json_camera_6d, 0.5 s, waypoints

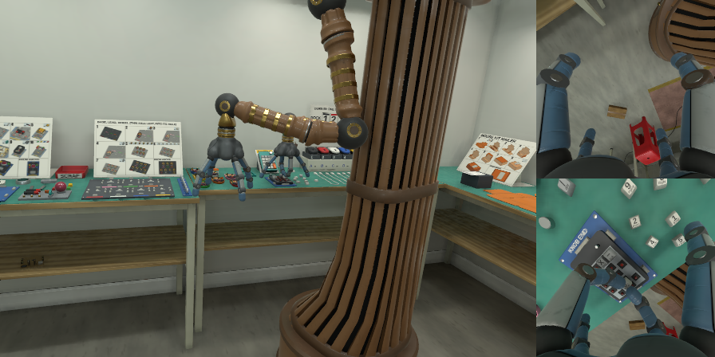R 87 -13 1910, -6 97 24, 31 25 -92, 9, tips 0 -14 163, 127 0 171, 0 14 164, -127 0 171. L -153 32 1292, -7 97 25, 78 -10 62, 195, tips 0 110 179, 110 0 179, 0 -110 179, -110 0 179. Base. Camera 1276, 7 -97 -25
{"right": {"position": [0.087, -0.013, 1.910], "rotation": [0.947, -0.021, 0.320, 0.315, 0.251, -0.915], "gripper": 0.009, "thumb": [0.000, -0.014, 0.163], "index": [0.127, 0.000, 0.171], "middle": [0.000, 0.014, 0.164], "ring": [-0.127, 0.000, 0.171]}, "left": {"position": [-0.153, 0.032, 1.292], "rotation": [-0.620, -0.234, 0.749, 0.782, -0.103, 0.615], "gripper": 0.195, "thumb": [0.000, 0.110, 0.179], "index": [0.110, 0.000, 0.179], "middle": [0.000, -0.110, 0.179], "ring": [-0.110, 0.000, 0.179]}, "base": [0.000, 0.000, 0.000]}

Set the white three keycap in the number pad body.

{"right": {"position": [0.087, -0.005, 1.910], "rotation": [0.947, -0.021, 0.321, 0.316, 0.248, -0.916], "gripper": 0.000, "thumb": [0.000, -0.011, 0.161], "index": [0.127, 0.000, 0.171], "middle": [0.000, 0.009, 0.159], "ring": [-0.126, 0.000, 0.171]}, "left": {"position": [-0.153, 0.032, 1.292], "rotation": [-0.620, -0.234, 0.749, 0.782, -0.101, 0.615], "gripper": 0.195, "thumb": [0.000, 0.110, 0.179], "index": [0.110, 0.000, 0.179], "middle": [0.000, -0.110, 0.179], "ring": [-0.110, 0.000, 0.179]}, "base": [0.000, 0.001, 0.000]}
